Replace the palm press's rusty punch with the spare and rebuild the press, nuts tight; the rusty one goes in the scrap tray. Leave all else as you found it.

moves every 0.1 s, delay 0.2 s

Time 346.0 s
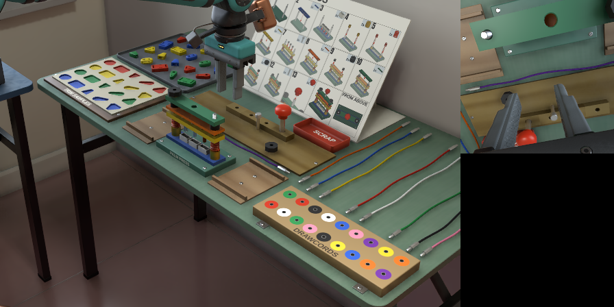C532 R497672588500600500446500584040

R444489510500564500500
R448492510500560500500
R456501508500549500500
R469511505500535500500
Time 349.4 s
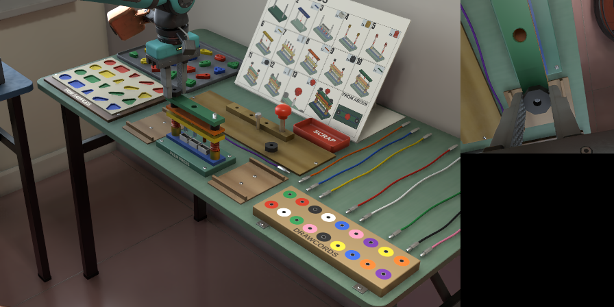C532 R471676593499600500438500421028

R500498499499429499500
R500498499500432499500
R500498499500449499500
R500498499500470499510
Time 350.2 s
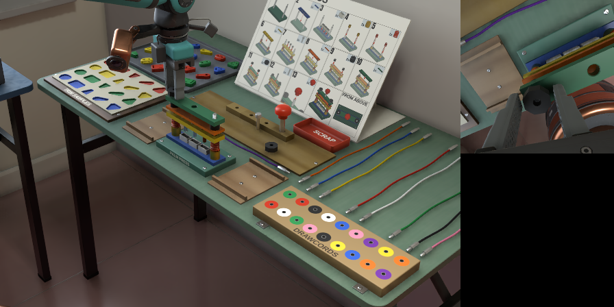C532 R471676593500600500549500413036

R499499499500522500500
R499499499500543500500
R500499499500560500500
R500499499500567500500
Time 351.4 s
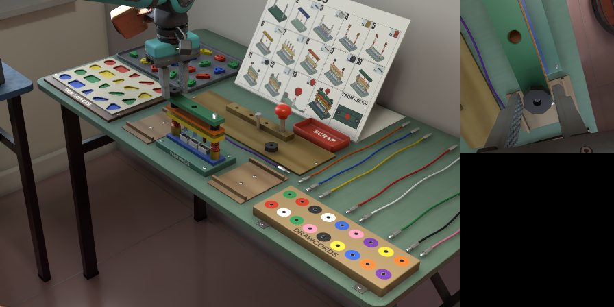C532 R471676593500600500409500459036

R499498499500569499500
R499498500501569499500
R499498499501569499500
R500499499501569499500
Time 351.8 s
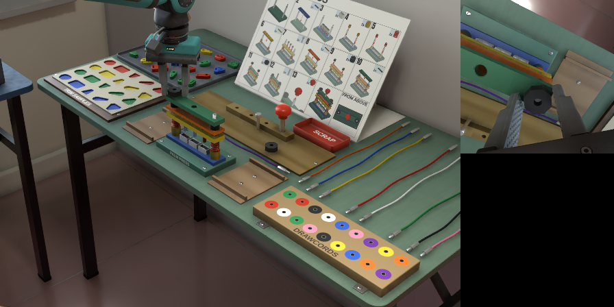C532 R471676593500600499407500536036

R500499499500569500500
R500499499500569500500
R499499500500569500500
R499499500500569499500
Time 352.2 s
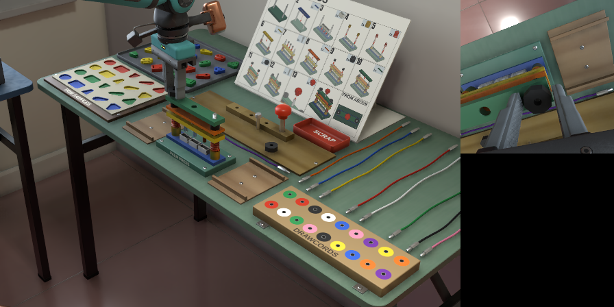C532 R471676593500600500460500592036

R499499499500569499500
R500499499500569499500
R500499499500569500500
R500499499500569500500
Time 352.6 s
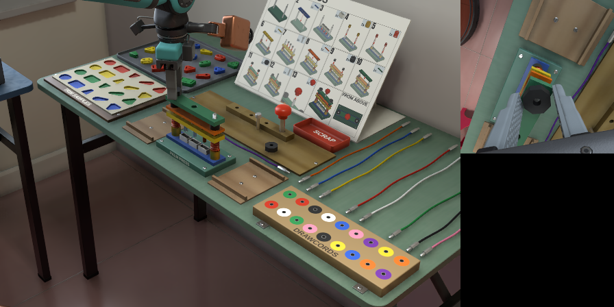C532 R471676593500600500537500593036

R499499500500569500500
R499498499500569500500
R499498499500569500500
R500498499500565501500
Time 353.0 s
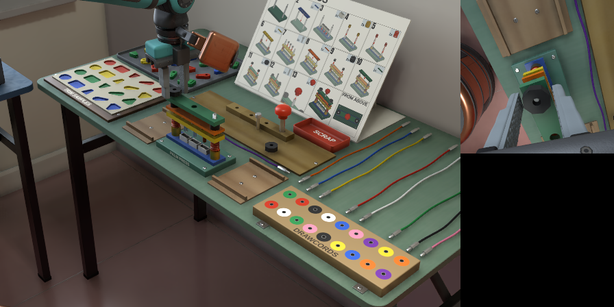C532 R471676593500600500592499539036

R500499499500547501500
hold
hold
hold
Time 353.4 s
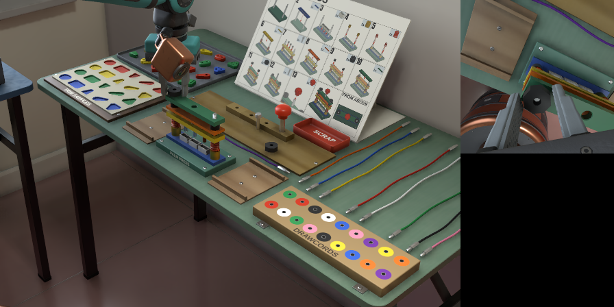C532 R471676593500600500596500473036

R499499500500500500500
hold
hold
R500499499
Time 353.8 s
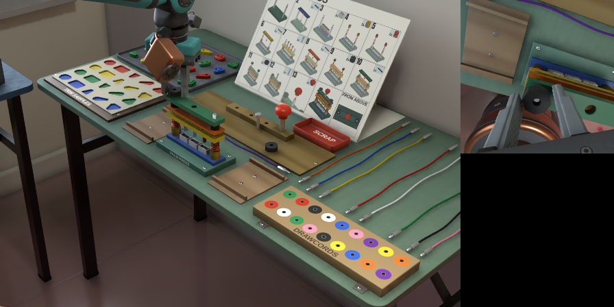C532 R471676593500600500595500469036

R500499499500500500479
hold
hold
hold
R500498499500488500500
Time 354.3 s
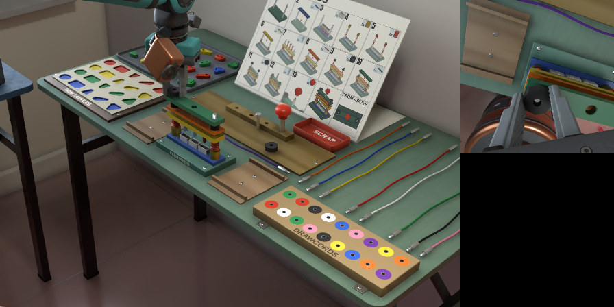C532 R471676593500600500595500469028

R500498499500467500500
R500498499500447500500
R500498499500436500500
R500498499500433500500
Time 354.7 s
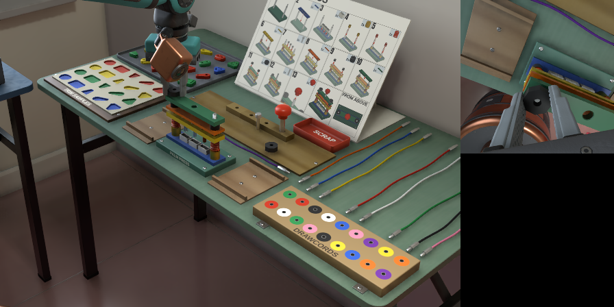C532 R471676593500600500600500497028

R500498499500432500500
R500498499500431500500
R500498499500431500500
R500498499500431500500
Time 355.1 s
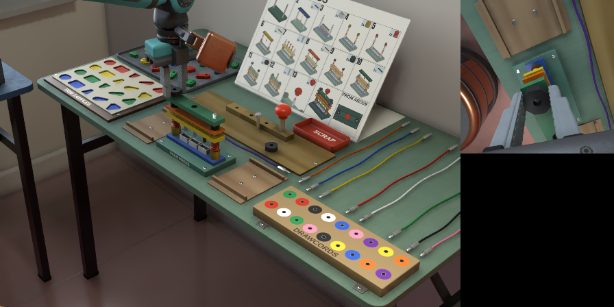C532 R471676593500600500573500568028

R500498499500431500500
R500498499500431500500
R500498499500431500500
R500498499500432500500
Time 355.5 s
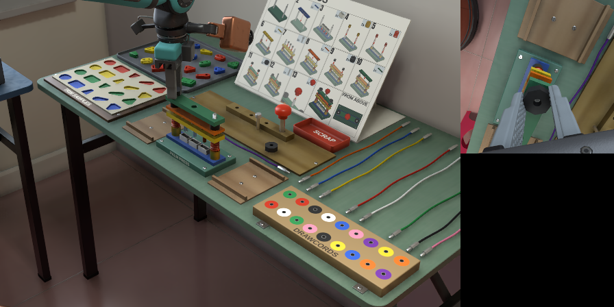C532 R471676593500600500503500600028

R500498499500432500500
R500498499500432500500
R500498499500431500500
R500498499500431500500
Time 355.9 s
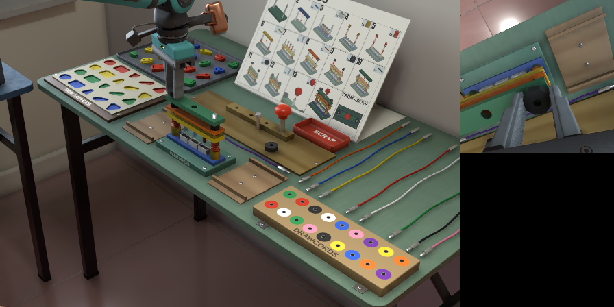C532 R471676593500600500432500573028

R500498500500431500500
R500498500500431500500
R500498500500431500500
R500498500500431500500
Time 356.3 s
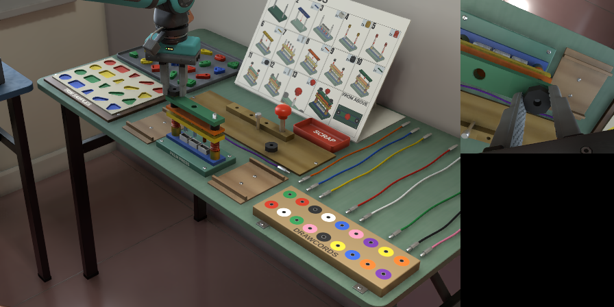C532 R471676593500600500400500503028

R500498500500432500500
R500498500500432500500
R500498500500431500500
R500498499500431500500
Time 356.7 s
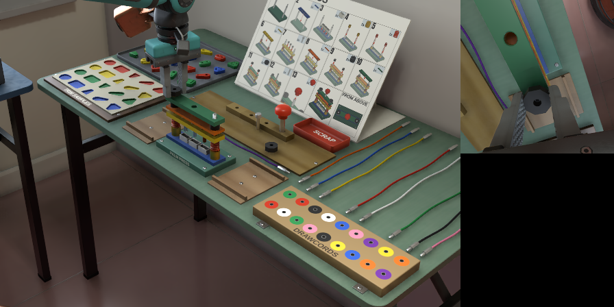C532 R471676593500600500427500432028

R500498499500431500500
R500498499500432500500
R500498499500431500500
R499498499500442500500
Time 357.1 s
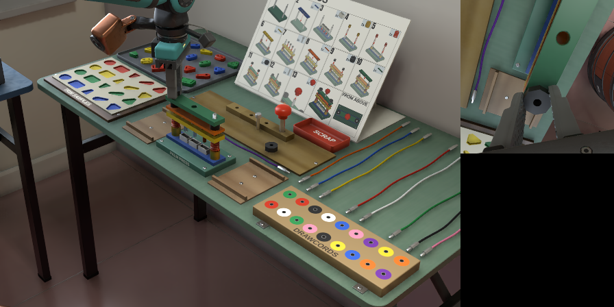C532 R471676593500600500497500400028

R499498499500461500500
R499498499500481500510
R500498499500493500508
hold
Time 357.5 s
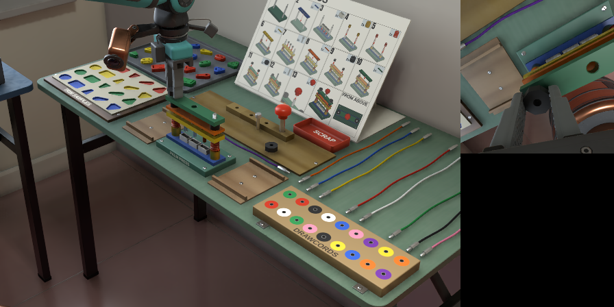C532 R471676593500600500548500412036

hold
R499499500500512500500
R499499499500533500500
R499499499500554500500
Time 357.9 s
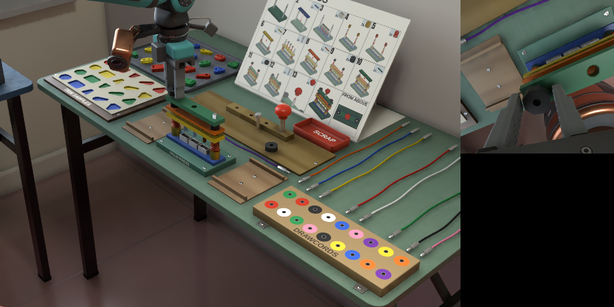C532 R471675593500600500548500412036

R500499499500565499500
R500499499500569499500
R500499500500569500500
R499499499501569500500
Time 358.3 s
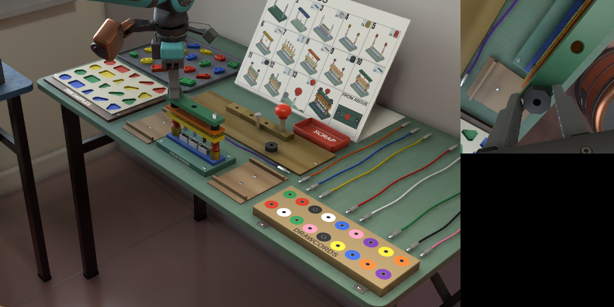C532 R471675593500600499484499401036

R499499499501569500500
R499499499501569499500
R500499499501570499500
R500499499501569499500
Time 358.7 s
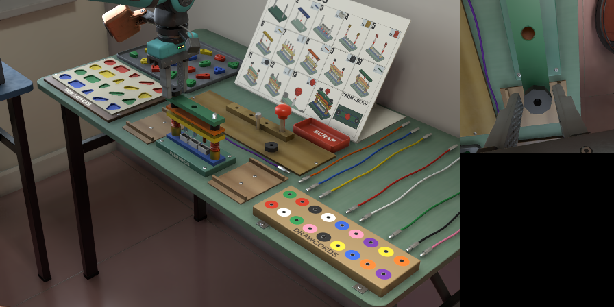C532 R471675593500600499419499442036

R500499499501569500500
R499498499501569500500
R499498499500569500500
R499498500500569499500
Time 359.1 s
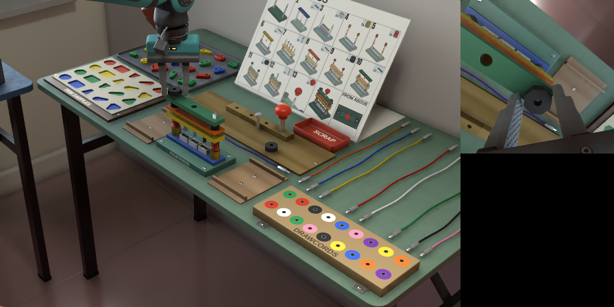C532 R471676593500600500401500517036

R500499500500569499500
R500499500500569499500
R500499499500570499500
R499499499500570499500
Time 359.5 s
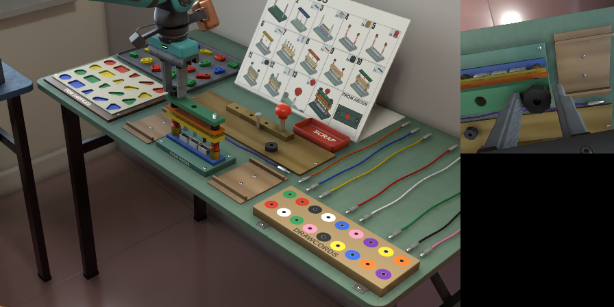C532 R471675593500600500443500582036

R499499499500569499500
R499499499500569499500
R500499499500569500500
R500499499500569500500
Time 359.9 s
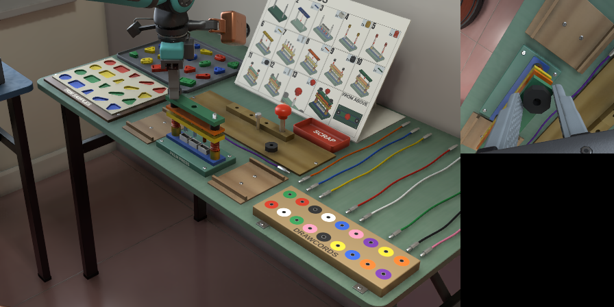C532 R471676593500600500519500598036

R500499499500569500500
R499498499500569500500
R499498499500569500500
R499498500500569500500
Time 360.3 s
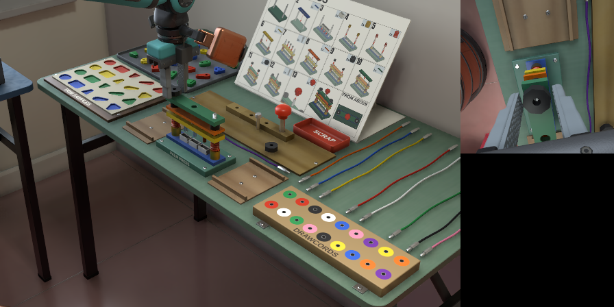C532 R471676593500600500583500556036

R500499500500569500500
R500499500500558500500
R500499499500537500500
hold
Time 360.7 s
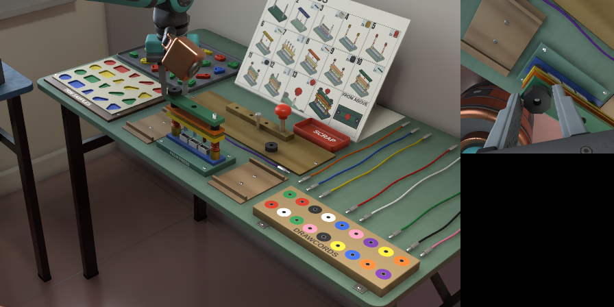C532 R471675593501600500598500482036

hold
hold
hold
R499499499500499500479
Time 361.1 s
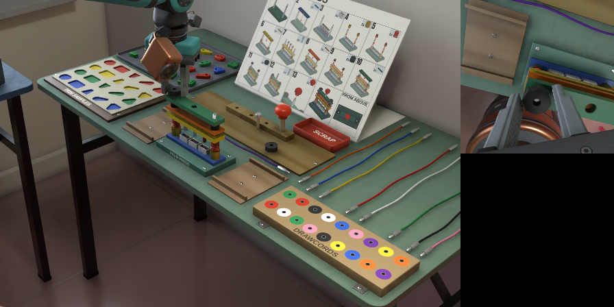C532 R471675593500600500595500468036

hold
hold
hold
hold
hold
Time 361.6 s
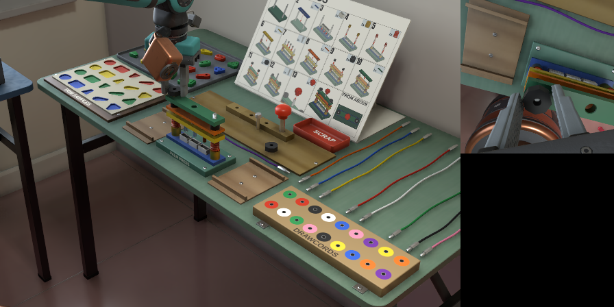C532 R471675593500600500595500469028

R500499499500497500500
R500499499500479500500
R500499499500457500500
R500499499500440500500
R500499499499433500500
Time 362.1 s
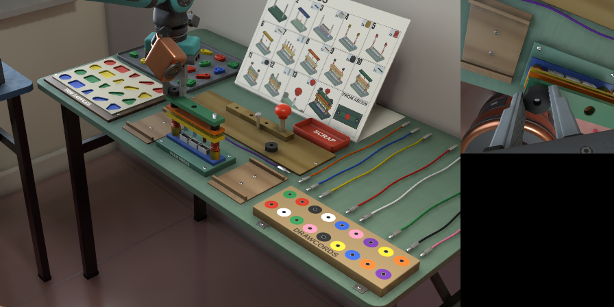C532 R471675593500600500599500487028

R500499499499432500500
R500499499499431500500
R500499499500431500500
R500499499500431500500
